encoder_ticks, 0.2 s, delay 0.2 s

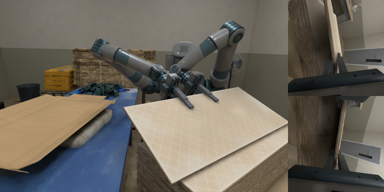R joints -40 137 55 135 46 -38 0, 598 -83 227, 73 50 -47, 39 26 88, 15. L joints 145 -5 -113 121 99 -101 55, 499 62 229, 65 60 -46, 39 25 89, 14. Torso joints 480. Camera 1284 -274 465, -96 0 -27, -1 100 2
1590,3605,2671,3586,2570,1612,2043,15,3695,1996,761,3424,3179,903,2669,14,480

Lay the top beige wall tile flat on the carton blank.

1638,3626,2649,3558,2644,1649,2003,0,3706,2018,772,3410,3185,897,2629,0,480
